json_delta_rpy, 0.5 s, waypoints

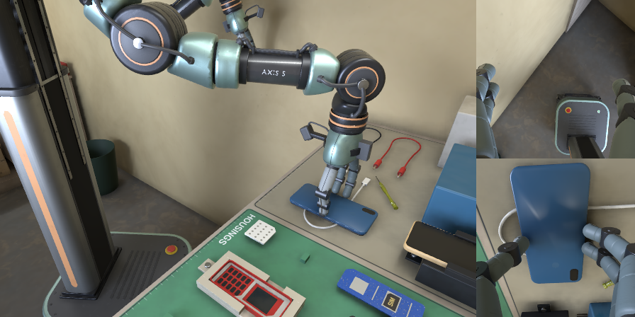R 610 -262 26, 1 0 -100, 59 81 0, 60, tips 0 -39 145, 12 38 146, -12 38 147. L 440 242 160, 37 0 -93, 0 -100 0, 126, tips 0 75 145, 12 -74 147, -12 -74 147. Base. Camera 454 -752 398, -5 86 -51, 100 6 0

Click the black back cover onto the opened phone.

{"right": {"position": {"x": 0.0, "y": 0.0, "z": 4.0}, "grip": 0.52, "thumb": {"thumb_x": 0.0, "thumb_y": -3.6, "thumb_z": 0.0}, "index": {"index_x": 0.0, "index_y": 2.9, "index_z": 0.0}, "middle": {"middle_x": 0.0, "middle_y": 2.9, "middle_z": 0.0}}, "left": {"position": {"x": 0.0, "y": -0.1, "z": 0.1}}}
